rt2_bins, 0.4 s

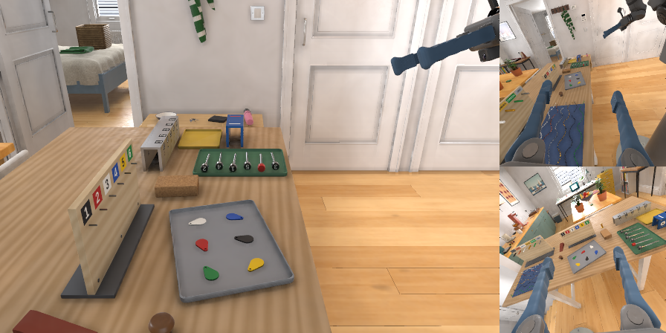R 313 -515 1131, 92 12 -36, 2 -97 -26, 124. L 388 145 1115, 20 -96 -21, -93 -12 -35, 124. Camera 524 176 1239, 9 -90 -42, -99 -10 0

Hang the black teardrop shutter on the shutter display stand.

0 162 141 115 131 154 139 37 128 128 128 128 128 128 0
